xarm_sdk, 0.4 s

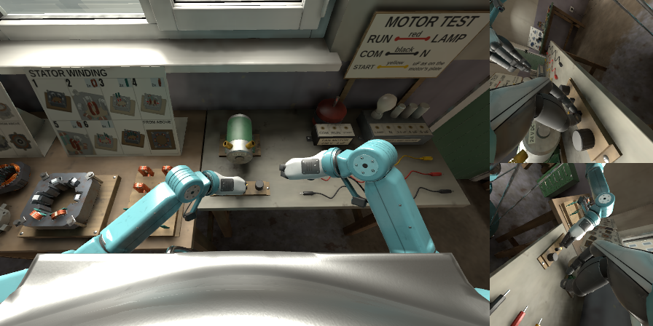R 373 -135 911, 42 1 -91, -1 100 0, 5, tips 15 33 124, 16 61 125, 6 44 75. L 373 35 810, 43 0 -90, -1 100 -1, 0, tips 15 -37 123, 16 -56 124, 6 -44 70. Base. Head 0 60. Camera 112 0 1417, 50 0 -87, 0 -100 0
right.set_servo_cartesian([372.7, -134.6, 911.2, 179.9, 25.1, -179.3])
right.set_gripper_position(42)
right.move_thumb(14.9, 32.6, 124.1)
right.move_index(15.5, 61.0, 125.4)
right.move_middle(6.3, 43.6, 74.5)
left.set_servo_cartesian([372.8, 34.6, 809.8, -179.7, 25.2, -179.1])
left.set_gripper_position(0)
left.move_thumb(15.3, -37.5, 123.3)
left.move_index(16.2, -56.4, 124.0)
left.move_middle(6.3, -43.9, 70.2)
base.move(0.0, 0.0, 0.0)
head.move(-0.1, 60.0)

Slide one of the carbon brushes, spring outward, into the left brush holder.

right.set_gripper_position(44)
right.move_thumb(15.0, 32.4, 124.2)
right.move_index(15.0, 61.7, 125.4)
right.move_middle(6.3, 43.5, 74.5)
left.set_servo_cartesian([372.7, 34.6, 816.9, -179.7, 25.2, -179.1])
left.move_thumb(16.2, -43.8, 121.4)
left.move_index(17.1, -50.9, 122.2)
left.move_middle(6.3, -44.1, 65.0)
head.move(0.0, 59.9)
